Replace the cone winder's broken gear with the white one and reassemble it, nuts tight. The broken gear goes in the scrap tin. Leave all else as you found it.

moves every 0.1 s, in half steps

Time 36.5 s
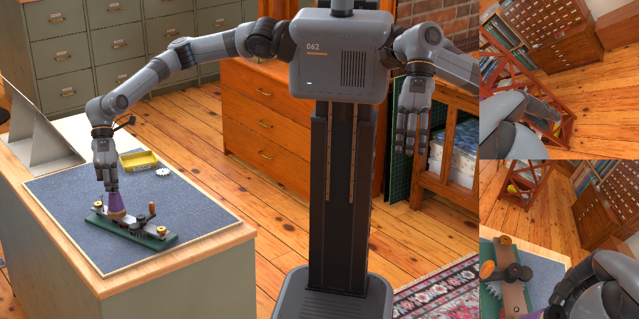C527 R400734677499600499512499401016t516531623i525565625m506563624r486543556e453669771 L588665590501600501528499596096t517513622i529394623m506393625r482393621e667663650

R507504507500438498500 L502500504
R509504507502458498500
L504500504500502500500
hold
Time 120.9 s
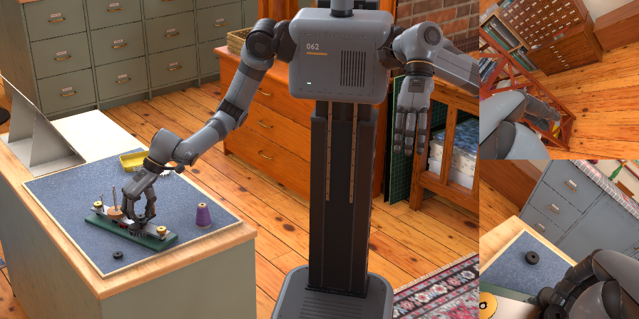C527 R420753663499600499415499448019t518529623i525565624m506564624r487542557e489716756 L587665591501600501529499596096t517513622i529394623m506393625r482393621e667663650

Rt500499500i500499500m500499500r500499500
R500500502498528500500i500501500m500501500r500499501
R500502502498574498500t500499500i500502500m500502500e519520416
R500502502500604498500t500499500i500502500m500503500
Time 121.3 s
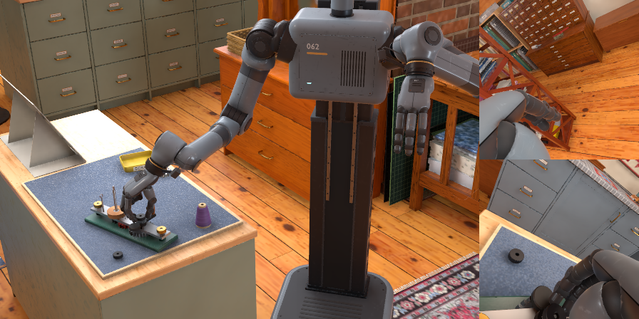C527 R419753663500600499404500471023t517527624i525567625m506565624r487541558e492718750 L587665591501600501529499596096t517513622i529394623m506393625r482393621e667663650

R502500498502616500500t500499500i500502500
R504500496502616502500
R502500498502616502500e493476358
R500500502500618500500t500502500i500499500r500499509
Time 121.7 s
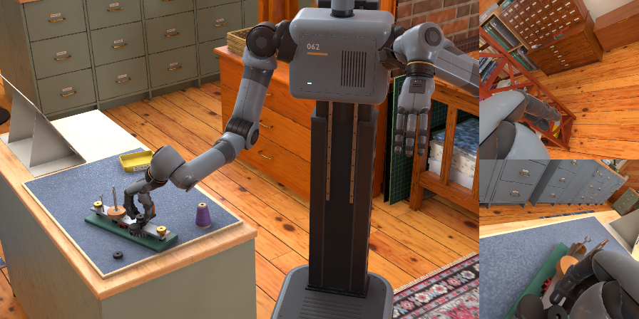C527 R419754663500600498424501565026t517525624i525569625m506567624r487541558e496718725 L588665590501600501529499596096t517513622i529394623m506393625r482393621e667663650

R500498504500616500500t500506499i500497499m500498499r500499508
R504498502502588500500t500510498i500495499m500496499r500500504
R504498500502542500500t501514496i500494498m500494498r500501498
Ri500495499r500500497
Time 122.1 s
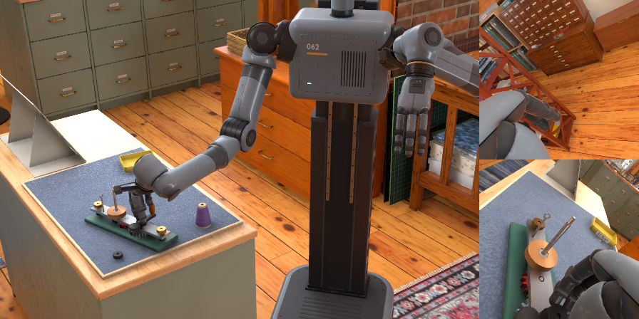C527 R419754663499600498466501594020t516529623i525566624m506565624r487540563e494711706 L587665590501600501529499596096t517513622i529394623m506393625r482393621e667663650

Rr500500497
R500500506500474500500r500500497
R500500504500428500500
R502500504500396500500r500500497e503534586
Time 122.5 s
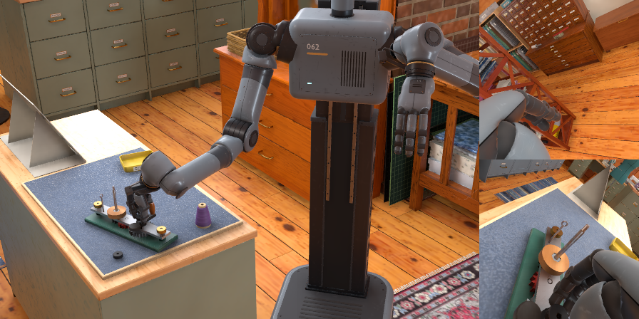C527 R419754663500600499444501583019t517529623i525565624m506565623r487540560e496715713 L587665590501600501529499596096t517513622i529394623m506393625r482393621e667663650

R502500506500384500500
R500500506500382500500
R500500504498382500500t500511498r500501499
R500500504498382500500e468490603
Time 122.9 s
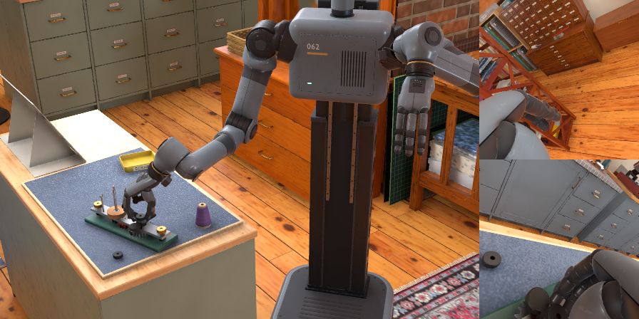C527 R420754663500600500400500498019t517529623i525565624m506564623r487541558e496720739 L587665591501600501529499596096t517513622i529394623m506393625r482393621e667663650

R500500504498382500500
R500500504498408500500t500511497r500501499
R500500504498456500500
R500500504498488500500t500505499i500497500m500498500
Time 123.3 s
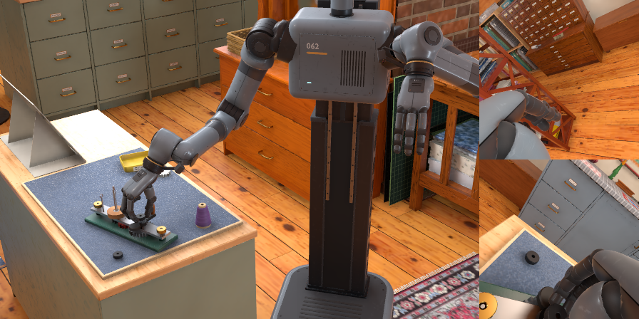C527 R420753663499600500415499448019t517529623i525566624m506564623r487542557e489716756 L587665591501600501529499596096t517513622i529394623m506393625r482393621e667663650

Rt500499500i500499500m500499500r500499501
R500500502498526500500i500501500m500501500r500499501
R500502502498574500500t500498500i500501500m500502500e521522416
R500502502500606500500i500502500
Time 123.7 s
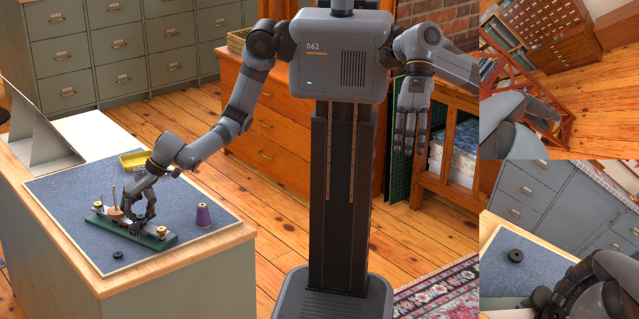C527 R419754664500600498402499482024t517526624i525567624m506566624r487541558e493718750 L587665591501600500529499596096t517513622i529394623m506393625r482393621e667663650

R502500498500614500500m500501500
R504500496502616500500
R502500498502616500500i500499500e491476356
R500500500502616500500t500501500m500500501r500499509
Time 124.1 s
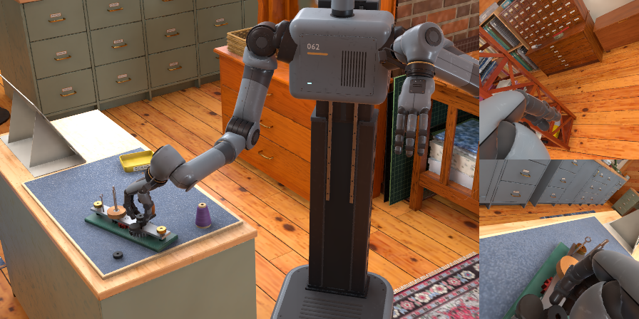C527 R419754663500600498424501565025t517526624i525567624m506566624r487541558e497718724 L588665590501600501529499596096t517513622i529394623m506393625r482393621e667663650

R500500504502618500500t500505499m500499500r500499508
R504500502502590500500t500510498i500497499m500497499r500500505
R504498502502542500500t501514497i500495499m500495498r500501498
R502498504r500500497
